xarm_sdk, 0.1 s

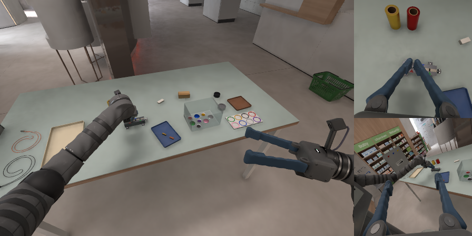R 332 -233 1084, 50 86 -7, 79 -49 -38, 124. L 743 168 824, 59 11 -80, 17 -98 0, 5. Camera 101 -10 1430, 71 -9 -70, -13 -99 0
right.set_servo_cartesian([331.5, -232.8, 1084.3, -100.4, -67.4, -20.5])
right.set_gripper_position(850)
left.set_servo_cartesian([743.1, 168.0, 823.8, -179.7, -36.7, 9.9])
left.set_gripper_position(31)

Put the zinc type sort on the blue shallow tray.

right.set_servo_cartesian([331.3, -232.8, 1084.3, -100.4, -67.4, -20.6])
left.set_servo_cartesian([738.0, 155.7, 853.9, -179.8, -36.7, 8.9])
left.set_gripper_position(0)
